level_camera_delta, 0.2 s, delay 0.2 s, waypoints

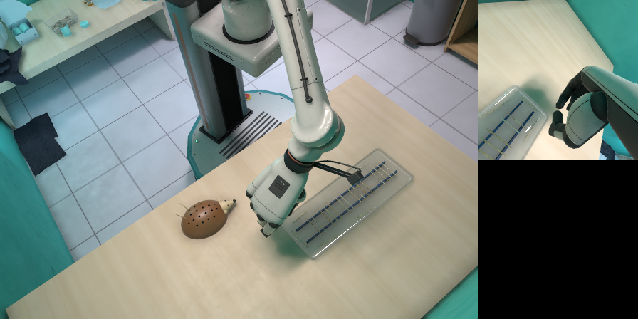R 6 891 408, 1 98 18, -71 13 -69, 0, tips 24 52 154, 26 81 157, 9 62 105, -14 57 94, -31 55 85. Base. Camera 954, -9 83 55, 99 11 0

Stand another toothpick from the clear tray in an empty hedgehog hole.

R564532498479508483501t500500500i500500500m500500500r500500500l501501499 B500500500
